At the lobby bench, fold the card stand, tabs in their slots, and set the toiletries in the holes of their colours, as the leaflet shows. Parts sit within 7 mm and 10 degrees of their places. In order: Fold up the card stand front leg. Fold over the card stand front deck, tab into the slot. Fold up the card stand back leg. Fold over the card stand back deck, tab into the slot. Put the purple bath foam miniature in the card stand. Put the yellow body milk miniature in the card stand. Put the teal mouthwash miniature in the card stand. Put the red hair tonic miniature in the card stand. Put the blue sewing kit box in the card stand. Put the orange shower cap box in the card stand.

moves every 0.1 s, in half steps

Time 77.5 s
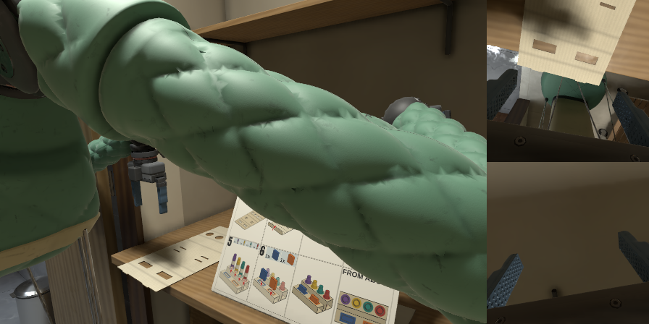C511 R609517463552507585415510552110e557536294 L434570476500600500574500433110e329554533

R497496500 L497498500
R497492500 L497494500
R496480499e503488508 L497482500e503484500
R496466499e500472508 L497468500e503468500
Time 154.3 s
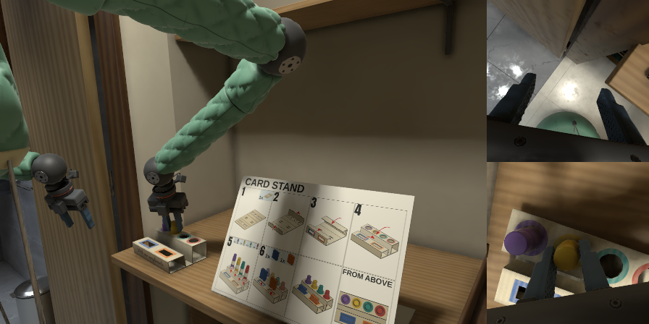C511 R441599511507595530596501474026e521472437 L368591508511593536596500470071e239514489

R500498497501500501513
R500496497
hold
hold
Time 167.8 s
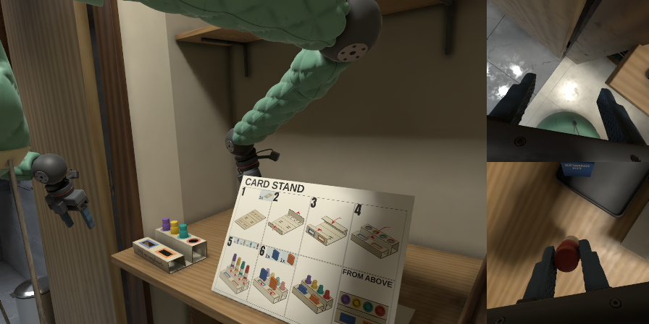C511 R511582505529596503511500401026e546469403 L368591508511593536596500470071e239514489

R402494509500424500500e486492529
R400486489500424500500e491484522
R396482476500424500500e494480517
R398482466501428501500e497480511
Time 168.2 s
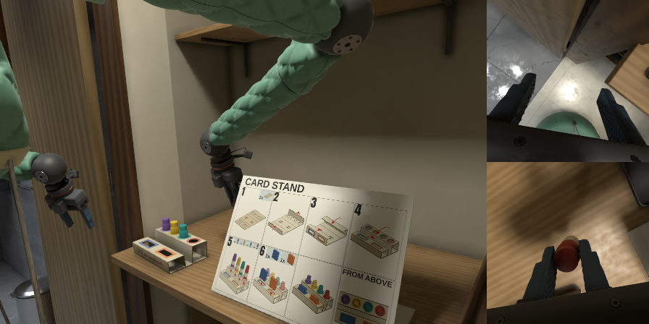C511 R490580505524596518561500421026e545465407 L368591508511593536596500470071e239513489

R391486459499426501500e494482517
R386492453499428501500e489490521
R386504450500436500500e483498529
R411518460501458501500e482512528
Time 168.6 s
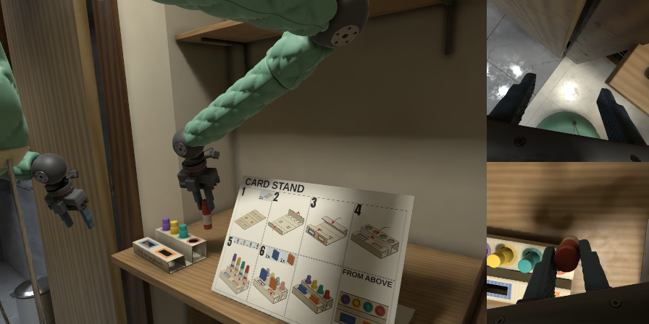C511 R470579497513596526590500457026e543462411 L368591508511593536596500471071e239513489

R442528472500478500500
R477518486
R492506494
hold
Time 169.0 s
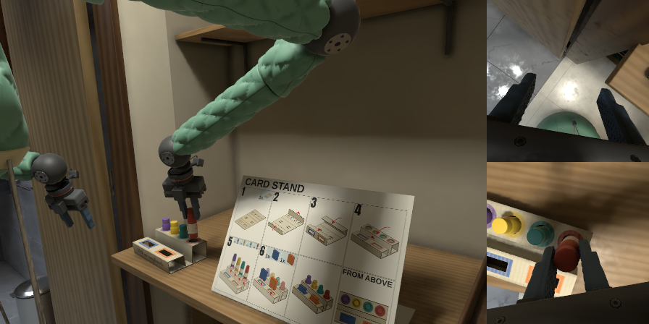C511 R459583493509596528596500471026e541465413 L368591508511593536596500470071e239514489

hold
R500502497498500504500
R501508499497500506500
R501514499
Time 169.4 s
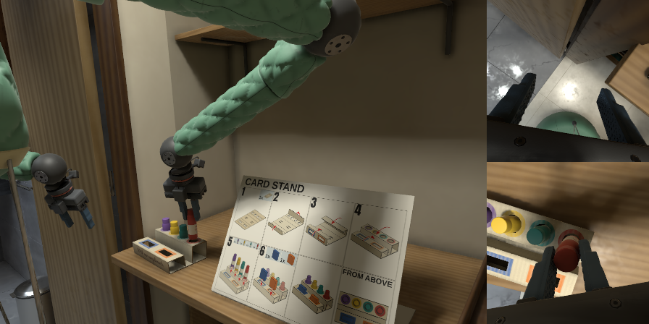C511 R459584493507596527596501471026e541466413 L368591508511593536596500470071e239514489

R500520497
R499532496e490522509
R500542497e488526511
R500546497
